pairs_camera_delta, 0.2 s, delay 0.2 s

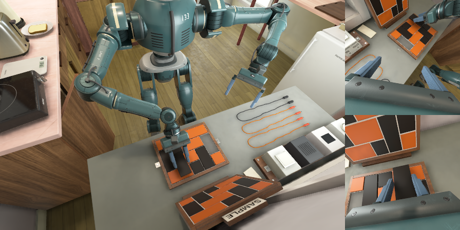R 37 197 686, 27 94 21, -92 32 -24, 49. L 297 -73 727, -40 86 33, -80 -50 34, 110. Base. Camera 739, 1 -57 -82

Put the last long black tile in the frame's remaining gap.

R: position x=+77 y=-47 z=+35 rotation rx=+0.0 ry=+0.1 rz=+0.2 grip=-8 | L: position x=+0 y=+0 z=+0 grip=+1 | base forward=+0 left=+0 turn_left=+0.0
